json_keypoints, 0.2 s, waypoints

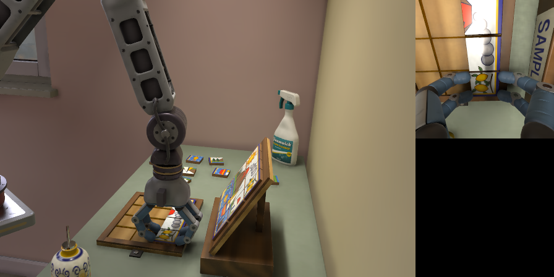R 596 -308 786, 0 0 -100, 55 -84 0, 43, tips 18 -30 131, 18 30 131, -18 29 131, -18 -29 130. Base. Camera 142 -841 1242, 69 65 -31, 69 -72 4
{"arm": {"points": [596.1, -308.0, 906.0, 579.0, -282.1, 785.9, 613.7, -334.9, 786.2], "thumb": [18.4, -29.7, 130.8], "index": [18.4, 29.6, 130.7], "middle": [-18.4, 29.5, 130.5], "ring": [-18.4, -29.0, 130.5]}, "base": [0.0, 0.0, 0.000]}

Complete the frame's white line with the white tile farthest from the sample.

{"arm": {"points": [596.1, -308.0, 911.0, 578.1, -280.6, 790.9, 614.7, -336.4, 791.2], "thumb": [18.4, -31.7, 130.8], "index": [18.4, 31.5, 130.7], "middle": [-18.4, 31.4, 130.5], "ring": [-18.4, -31.0, 130.4]}, "base": [0.1, -0.1, 0.000]}
